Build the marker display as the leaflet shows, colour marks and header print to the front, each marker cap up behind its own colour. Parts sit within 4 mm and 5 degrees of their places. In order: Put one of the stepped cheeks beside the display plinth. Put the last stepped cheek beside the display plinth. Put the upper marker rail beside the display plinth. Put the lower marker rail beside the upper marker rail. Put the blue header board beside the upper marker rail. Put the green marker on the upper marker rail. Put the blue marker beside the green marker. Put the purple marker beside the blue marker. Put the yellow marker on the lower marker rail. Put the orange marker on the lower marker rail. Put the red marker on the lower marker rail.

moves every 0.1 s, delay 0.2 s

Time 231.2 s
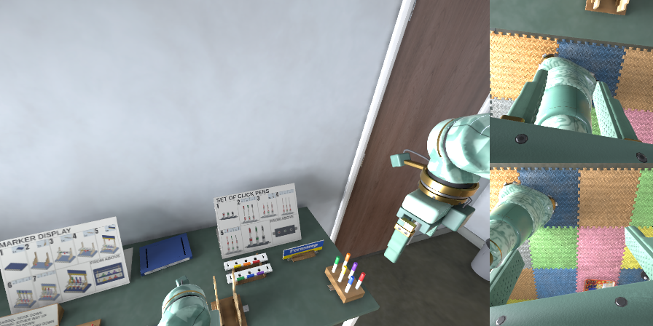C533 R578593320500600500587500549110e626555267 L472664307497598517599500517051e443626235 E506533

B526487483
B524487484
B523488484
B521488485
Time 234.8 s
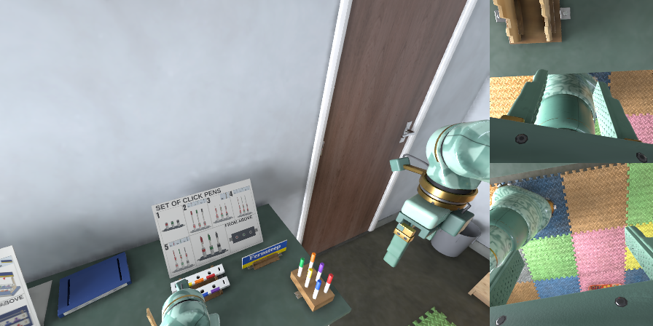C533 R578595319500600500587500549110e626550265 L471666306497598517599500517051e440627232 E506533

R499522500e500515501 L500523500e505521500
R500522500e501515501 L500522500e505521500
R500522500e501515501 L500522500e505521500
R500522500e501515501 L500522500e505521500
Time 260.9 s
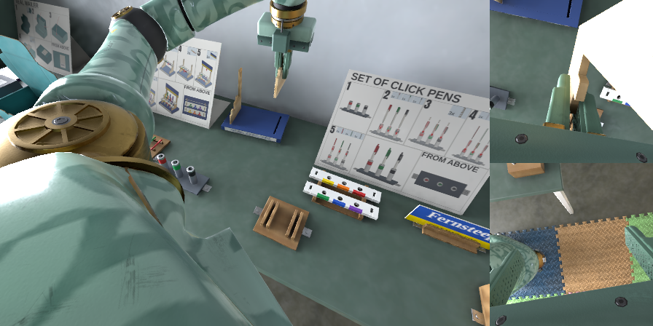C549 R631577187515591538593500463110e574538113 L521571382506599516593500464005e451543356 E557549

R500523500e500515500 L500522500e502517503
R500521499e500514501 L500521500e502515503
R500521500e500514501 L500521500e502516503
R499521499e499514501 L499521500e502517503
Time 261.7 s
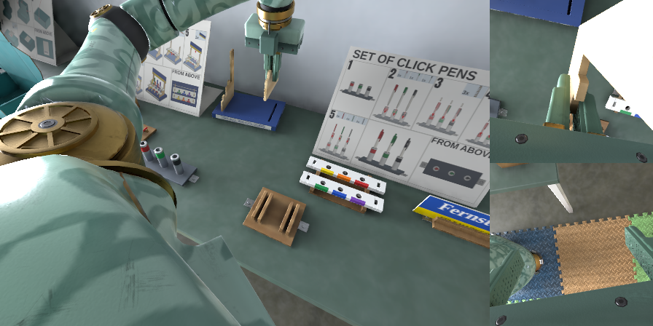C549 R625577183515591538593500463110e567533109 L515571378506599516593500464005e444542354 E557549

R499519499e498508501 L499519500e502515503
R499518500e498507502 L499518500e502515503
R500519500e497507502 L499519499e502516503
R499521500e496506503 L499521499e502518503
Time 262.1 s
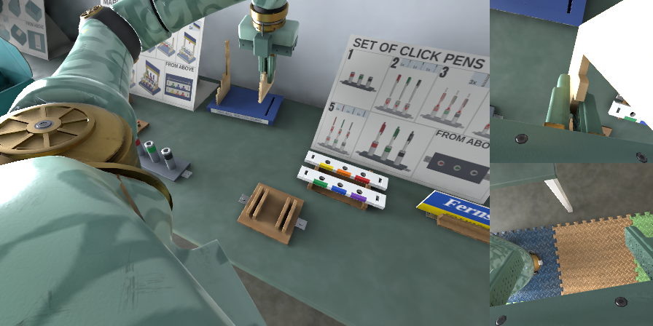C549 R621577180515591538593500463110e563528107 L511570375507599516593500464005e440540353 E557549

R499520499e495505503 L499521500e502520503
R499516499e494503504 L499517500e503519503
R499511499e493499504 L498511499e503514503
R498505499501500499500e494494503
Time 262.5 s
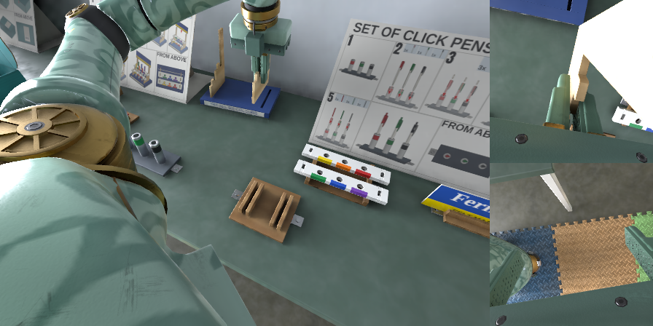C549 R617575178515591538593500463110e557522106 L507569373507599516593500464005e436540351 E557549

R499501499e496493501
hold
hold
hold
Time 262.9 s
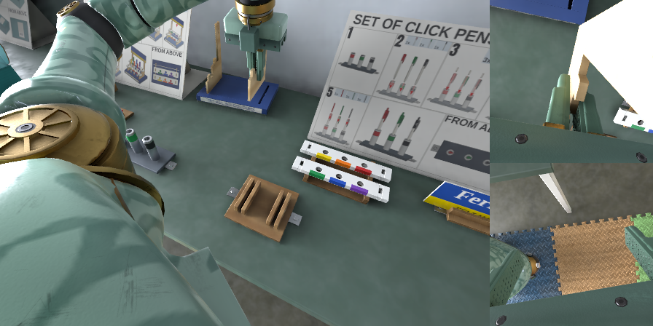C549 R616573177516591539593500463110e555518106 L506567372507599516593500464005e435540351 E557549

L499502500 E499500
E486489
E458468
E426442
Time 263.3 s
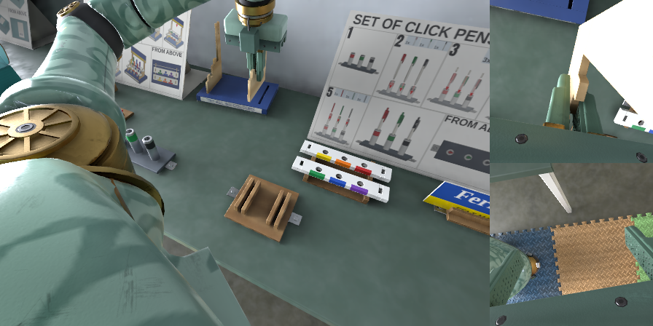C549 R617574178515591539593500464110e556519107 L505567372506599516593500465005e434540350 E556549

E404425
E404424
E426442
hold
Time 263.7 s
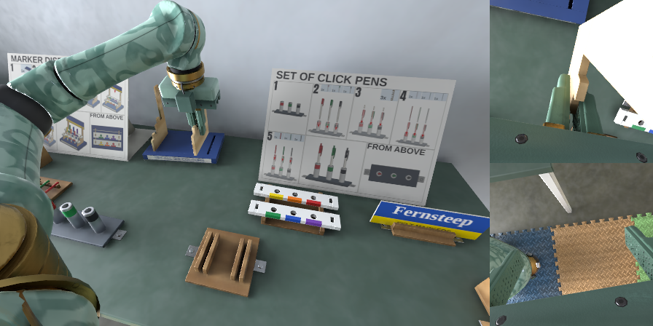C534 R627579217502591542600500497110e594524130 L457573363501599517600500497005e398546319 E537533

hold
hold
hold
hold
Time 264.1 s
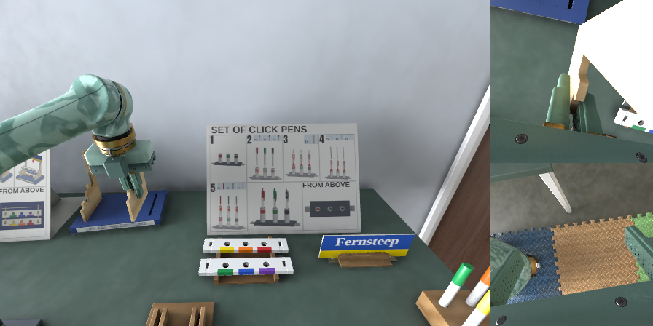C527 R627582236495591542599500512110e607527144 L438576355498599517599500512005e385548303 E529527

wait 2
L491508511501499500500
L481515523
L474520532501498500500
L472521534501498500500
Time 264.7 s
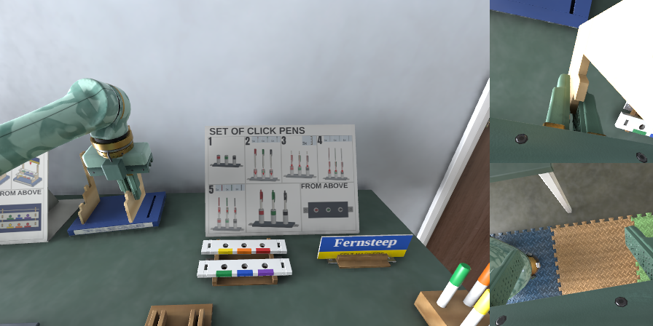C527 R627582236495591542599500512110e607527144 L434578359498598517599500513005e385549302 E528527

L476519530
L482515522501499500500
L490509512
L496504505
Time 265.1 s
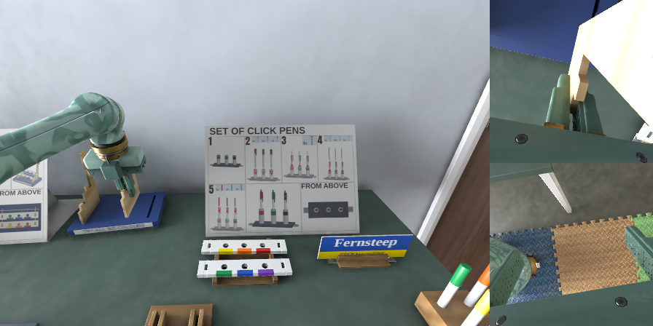C527 R627582236495591542599500512110e607527144 L424586371498599517599500515005e386551303 E528527

hold
hold
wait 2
L504507512500499501500
L508513526
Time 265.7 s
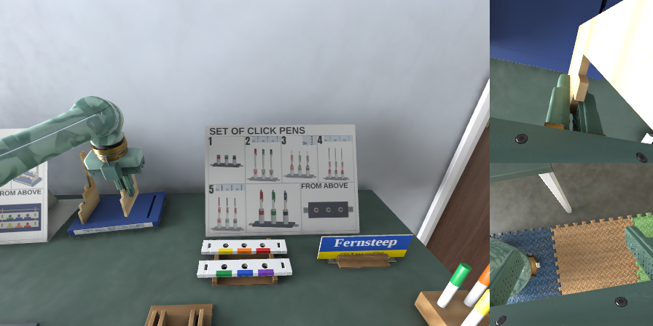C527 R627582236495591542599500512110e607527144 L424586373498598518599500516005e386551304 E528527

L512518535
L511520535501499500500
L507520523
L503519510
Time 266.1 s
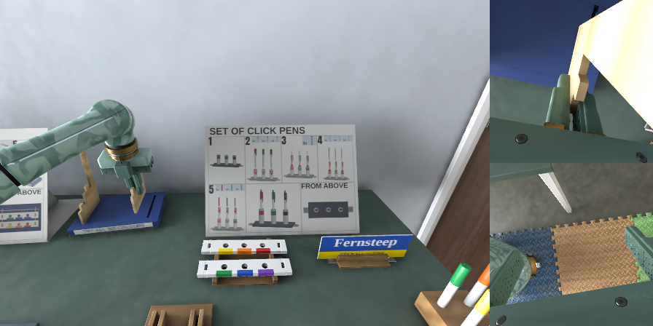C527 R627582236495591542599500512110e607527144 L427592385497599517599500517005e396555312 E528527

L500512502
hold
hold
hold
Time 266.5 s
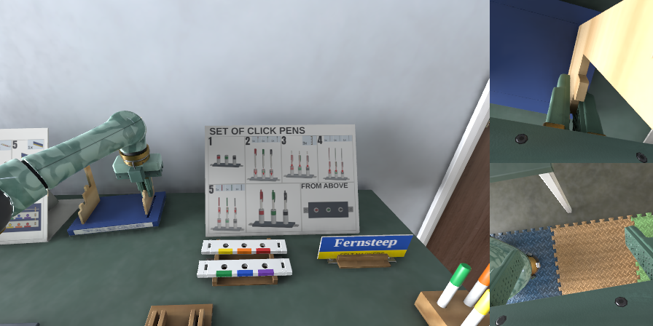C527 R627582236495591542599500512110e607527144 L428597388497598518598500517005e398557314 E528527

hold
hold
L501500500
hold
L500500499
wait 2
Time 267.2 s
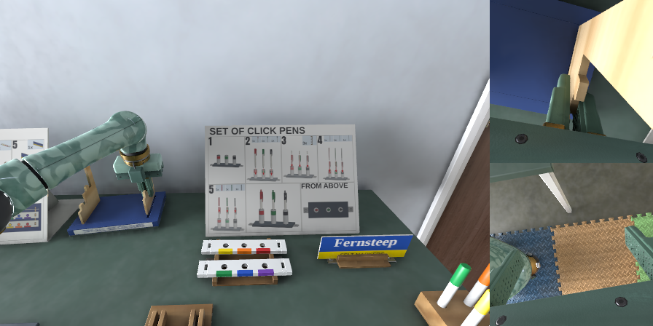C527 R627582236495591542599500512110e607527144 L429597388497598518599500517005e398557314 E528527

L500504501497500499500
L500507501494501499500
L499509501495501499500
L499509500498500500500
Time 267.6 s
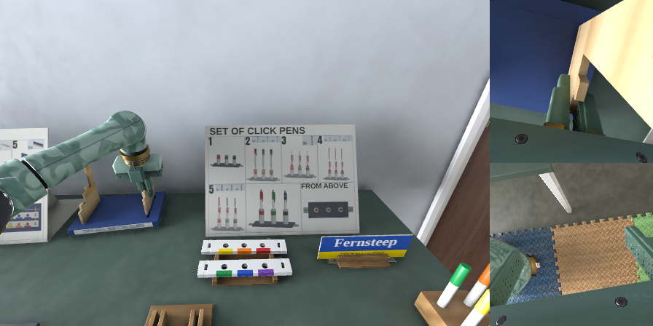C527 R627582236495591542599500512110e607527144 L428598388498599515599500517005e400557315 E528527

L499506501
L499503503
L499504502504499501500
L499505499507500501500
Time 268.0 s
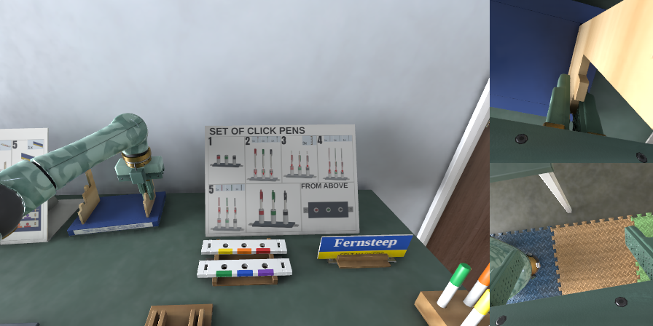C527 R627582236495591542599500512110e607527144 L428600388498599512599500516005e401558316 E528527

L499504498506500501500
hold
hold
hold
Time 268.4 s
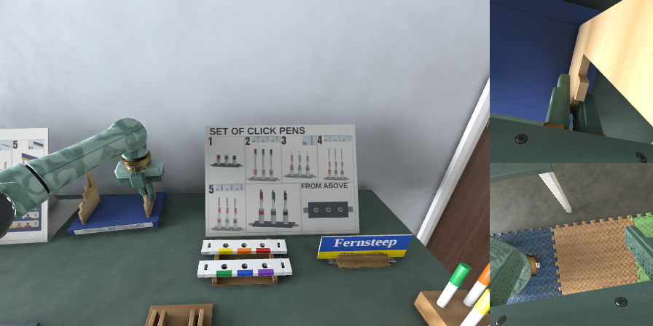C527 R627582236495591542599500512110e607527144 L428601388497598518599500517005e398558313 E528527

L499506500
L499509500
L499508500
hold
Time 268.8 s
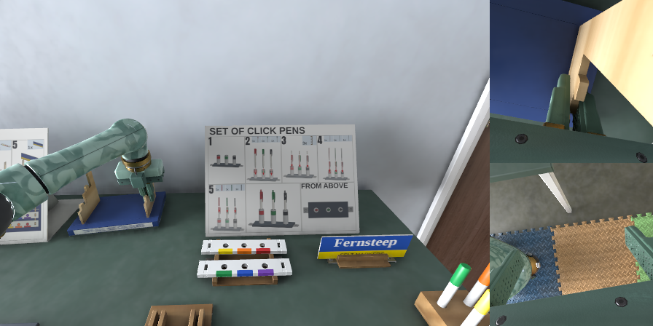C527 R627582236495591542599500512110e607527144 L428603388497598518599500516005e398559313 E528527

hold
L499503500500500500523
hold
hold
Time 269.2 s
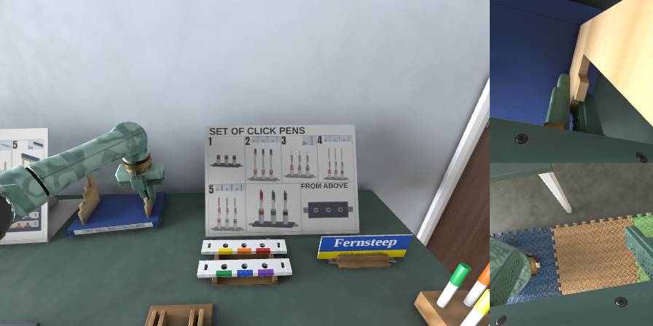C527 R627582236495591542599500512110e607527144 L428604388497598518599500516023e398559313 E528527

hold
hold
hold
hold
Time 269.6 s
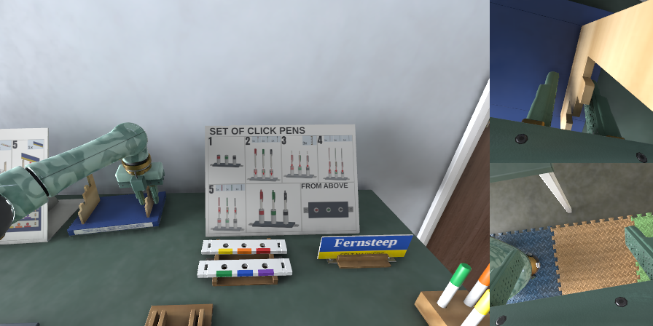C527 R627582236495591542599500512110e607527144 L428604388497598518599500516028e398559313 E528527

L501486497
L501471494
L501462492
L502462492
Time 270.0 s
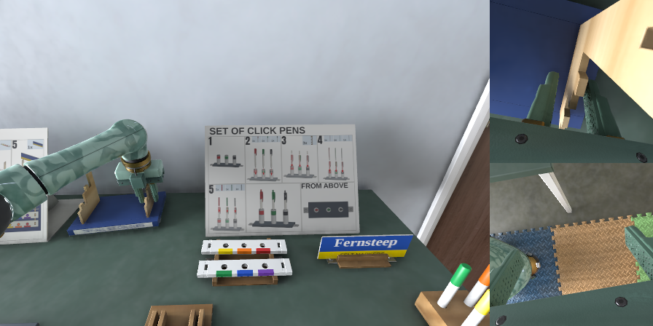C527 R627582236495591542599500512110e607527144 L428598387497598518599500516028e397557313 E528527

L507466490499504500500
L513472488499509500532
L520484484499514500500
L526495482498517500500
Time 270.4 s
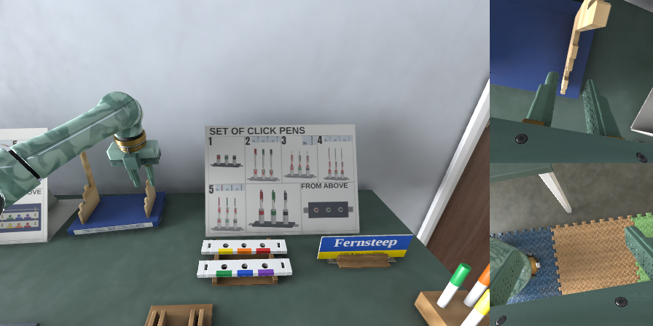C527 R627582236495591542599500512110e607527144 L431583383498598518599500510046e397553313 E528527

L528502481498519500500
L528504481498520500500
L528505480498519500500
L528505480498519500500
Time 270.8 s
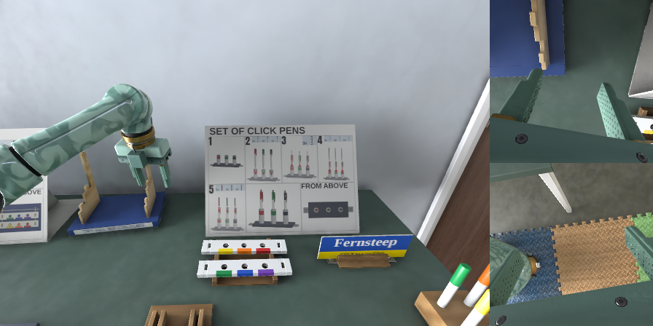C527 R627582236495591542599500512110e607527144 L444582374503599516598500481060e397553313 E528527

L528504480498519501500
L528503481498519501500
L528503481498519500500
L528504480498519500500
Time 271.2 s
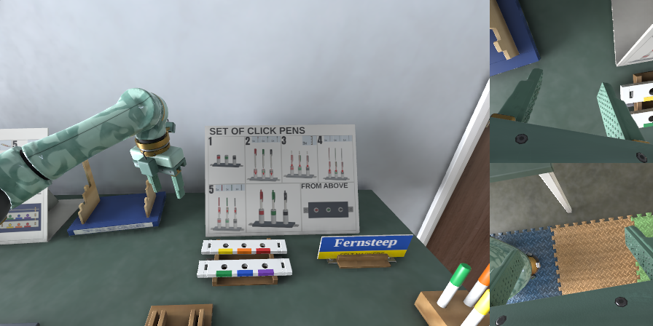C527 R627582236495591542599500512110e607527144 L455583367505599513591501458060e400554315 E528527

L527504480498519501500
L527504480498519501500
L527504481498520501500
L527504481499519500500
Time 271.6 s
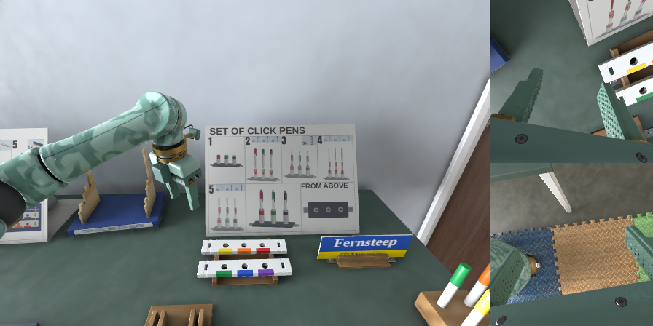C527 R627582236495591542599500512110e607527144 L468584358507599509573501432060e404555318 E528527

L527503481499519501500e518502509
L527503480499519501500
L528504480499519501500
L527504480499519501500
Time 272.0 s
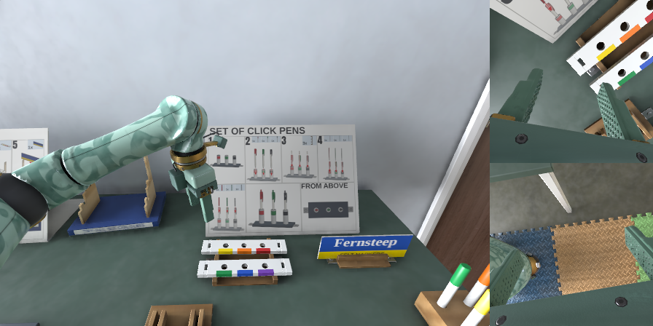C527 R627582236495591542599500512110e607527144 L479585350507600505551501414060e411557321 E528527

L527504480499519501500
L527504481499519501500
L527504481499519501500
L526503481499519501500
